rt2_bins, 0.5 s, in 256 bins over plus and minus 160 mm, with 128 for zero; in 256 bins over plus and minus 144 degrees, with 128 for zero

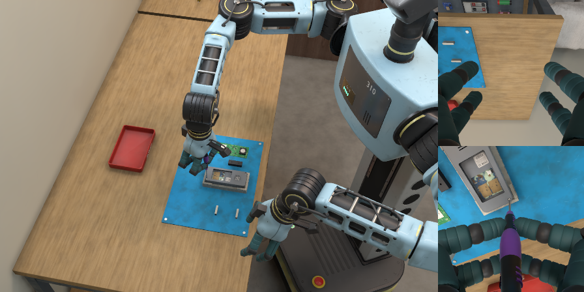R 515 -61 80, 2 0 -100, 80 60 1, 3, tips 19 -10 108, 19 9 108, -19 5 106, -19 -5 106. L 475 231 173, 31 -17 -94, 48 88 0, 65, tips 19 41 131, 19 -41 131, -19 -41 131, -19 41 131. Base. Camera 707 680 1135, -19 -59 -79, -95 31 0

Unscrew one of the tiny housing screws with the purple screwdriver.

0 113 127 131 128 128 75 255 128 128 128 128 128 128 128 128 128 128 128 128 128 128 128 128 128 128 104 128 128 128 128 128 128 128 128 128 128 128 128 128 128 128
